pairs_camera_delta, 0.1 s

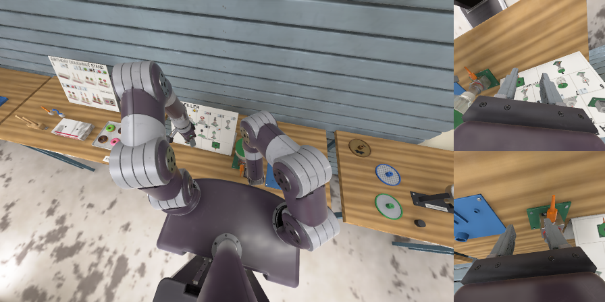R 143 119 866, 9 3 100, -98 -20 10, 60. L -194 -51 792, 0 45 89, -68 -65 33, 46. Base. Camera 1687, 0 -45 -90

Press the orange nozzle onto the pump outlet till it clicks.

R: position x=+46 y=+5 z=-14 rotation rx=-2.5 ry=-0.3 rz=+0.4 | L: position x=+0 y=+0 z=+0 rotation rx=+0.0 ry=-0.1 rz=+0.0
